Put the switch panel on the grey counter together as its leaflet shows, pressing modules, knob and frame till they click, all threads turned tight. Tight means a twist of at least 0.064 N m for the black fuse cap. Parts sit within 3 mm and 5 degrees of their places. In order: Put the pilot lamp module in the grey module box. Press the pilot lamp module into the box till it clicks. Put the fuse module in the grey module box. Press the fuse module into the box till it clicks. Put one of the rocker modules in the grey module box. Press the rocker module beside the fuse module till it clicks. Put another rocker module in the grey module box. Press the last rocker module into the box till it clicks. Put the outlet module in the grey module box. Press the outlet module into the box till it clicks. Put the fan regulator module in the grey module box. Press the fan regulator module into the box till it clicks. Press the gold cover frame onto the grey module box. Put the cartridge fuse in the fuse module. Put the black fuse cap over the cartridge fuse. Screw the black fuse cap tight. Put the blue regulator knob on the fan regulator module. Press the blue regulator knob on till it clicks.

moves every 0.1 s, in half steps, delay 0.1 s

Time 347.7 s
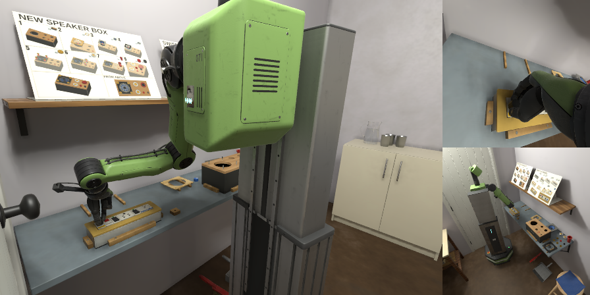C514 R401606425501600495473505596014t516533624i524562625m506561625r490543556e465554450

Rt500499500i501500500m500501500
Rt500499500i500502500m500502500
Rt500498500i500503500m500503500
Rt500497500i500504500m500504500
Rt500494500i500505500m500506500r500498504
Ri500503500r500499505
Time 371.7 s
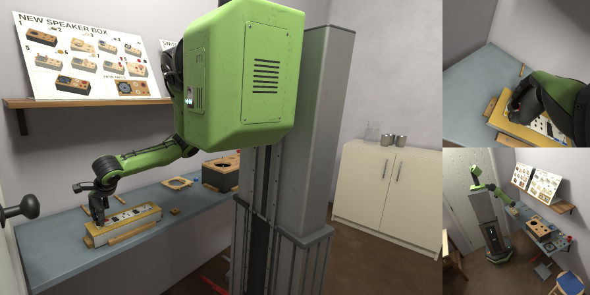C514 R401605426502600497427504568030t515524624i523569625m506569625r490540566e470544463

R502500499502402506500
R500500500500402503500
R499500498500402500500
R497502497499402498500
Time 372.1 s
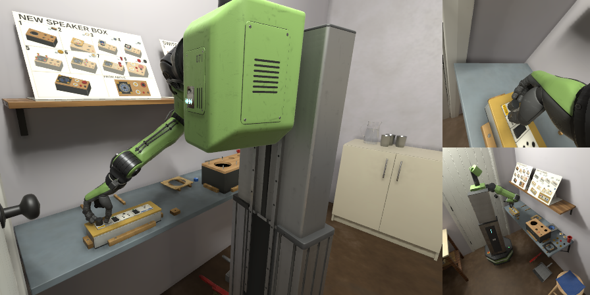C514 R401606426500600499400500493030t515524624i523569625m506569625r490540566e460516481

R499502498500402500500
R502500499498404507500
R503498503497424508500
R503498503497462505500
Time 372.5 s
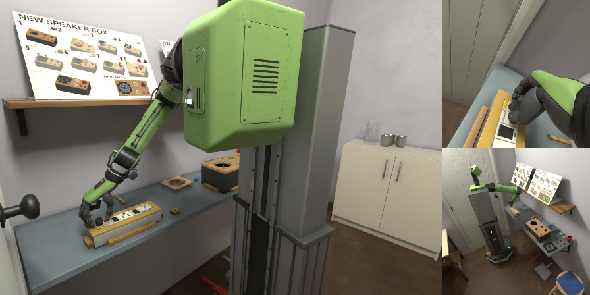C514 R401606426497600498429497429030t515524624i523569625m506569625r490540566e448503482

hold
R499500498500500500500
hold
R500500500
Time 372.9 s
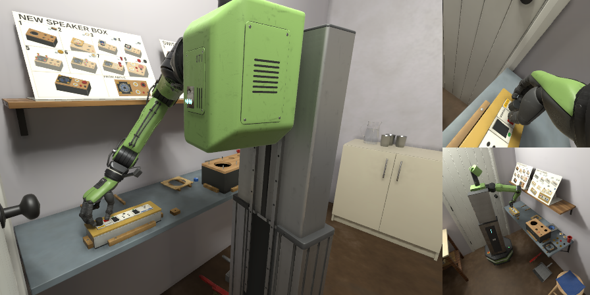C514 R401606426496600497437495423030t515524624i523569625m506569625r490540566e447503482

R500498500500500500500t500507500i500493500m500492500
Rt500502500i500499500m500499500
Rt501509498i500497499m500496498r500500499
Rt500504500i500496500m500495500r500500501
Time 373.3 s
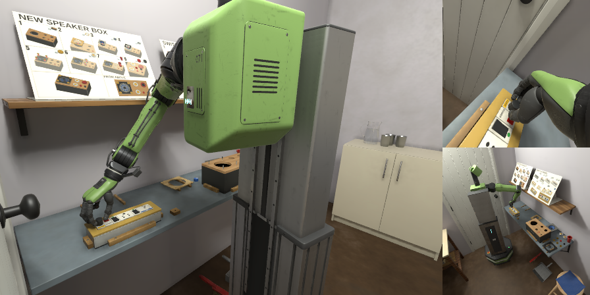C514 R401606426496600497437495423023t515528624i523566625m506566625r490540565e447502482

Ri500497501m500496501
Rt500496501i500497501m500502501
Rt500501500i500499500m500498499
Rt501510497i499495498m499494497r500501498
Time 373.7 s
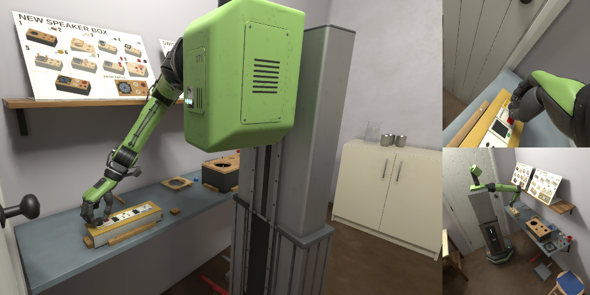C514 R401605426496600497437495423019t515529624i524563626m507564626r490540566e447502482

Rt502518494i499492497m499490496r500500497
Rt501514496r500500497
R500502500500514497500i499494498m500492497r500500497
R500502497503546492500r500500497
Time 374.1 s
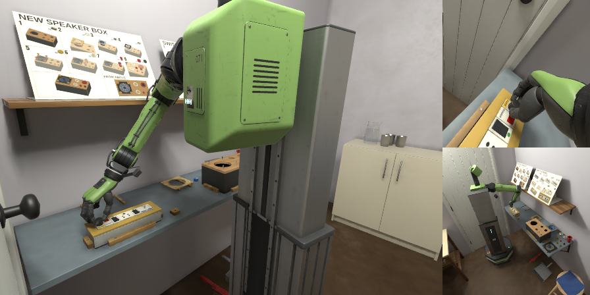C514 R401606426497600497434496425014t515533624i524561625m506562625r490540563e448503482

R499502498502570490500r500500497
R500500500500580494500t501515495i499493498m500492497r500500497
R501500502500584500500t501517494i499492498m500491497r500501497
R503500500501586502500t502519493i499491497m500490496r500501497
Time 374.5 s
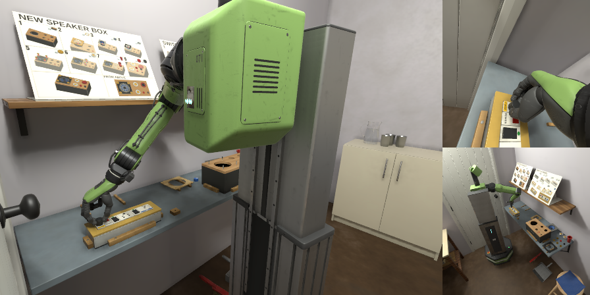C514 R401606426500600499406500465014t515532624i524561625m506561625r490540559e453508482

R503500500500584500500i498491497
R500500500499584498500r500501498
R499500498499584496500
R499500498498584494500
